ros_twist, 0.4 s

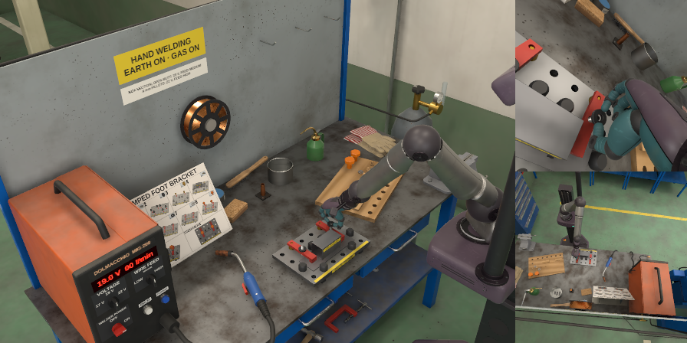R 508 185 73, 0 -7 -100, 100 0 0, 12, tips 18 28 107, 17 65 108, 6 45 63, -10 43 56, -22 42 51. Base. Camera -437 1335 1332, 63 -54 -57, -67 -74 -5

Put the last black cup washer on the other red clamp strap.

twist: {linear: {x: 0.002, y: 0.000, z: -0.036}, angular: {x: 0.00, y: 0.00, z: 0.00}}
gripper: {position: 0.000}
thumb: {thumb_x: 0.000, thumb_y: 0.000, thumb_z: 0.000}
index: {index_x: 0.000, index_y: 0.000, index_z: 0.000}
middle: {middle_x: 0.000, middle_y: 0.000, middle_z: 0.000}
ring: {ring_x: 0.000, ring_y: 0.000, ring_z: 0.000}
little: {little_x: 0.000, little_y: 0.000, little_z: 0.000}
cmd_vel: {linear: {x: 0.000, y: 0.000}, angular: {z: 0.000}}
